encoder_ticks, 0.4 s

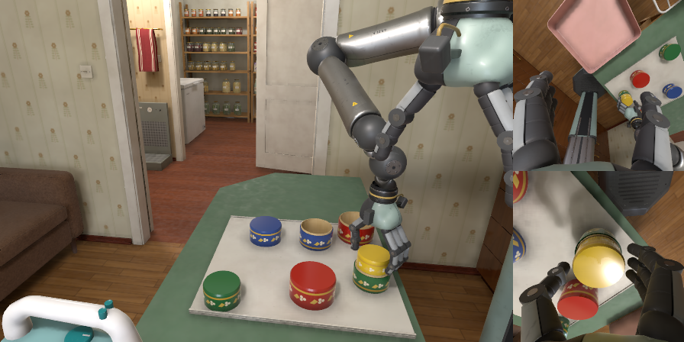R joints 63 68 -109 128 -56 -34 50, 280 -296 91, 1 1 -100, -1 100 1, 89, tips 0 -54 145, 23 50 147, 0 52 147, -23 51 147. L joints 123 -10 -118 69 -70 42 -101, 554 -85 441, 0 0 -100, 0 -100 0, 126, tips 0 76 145, 23 -74 147, 0 -74 147, -23 -74 147. Torso joints 899. Base. Camera 932 54 564, -59 -73 -36, -78 63 0
2761,2822,805,3499,1408,1659,2617,89,0,-54,145,23,50,147,0,52,147,-23,51,147,3444,1936,711,2837,1249,2521,894,126,0,76,145,23,-74,147,0,-74,147,-23,-74,147,899,0,0,2048

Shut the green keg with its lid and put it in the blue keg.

2796,2841,827,3534,1350,1686,2654,100,0,-60,145,23,58,147,0,58,147,-23,57,147,3444,1936,711,2838,1249,2520,894,126,0,76,145,23,-74,147,0,-74,147,-23,-74,147,899,0,0,2048
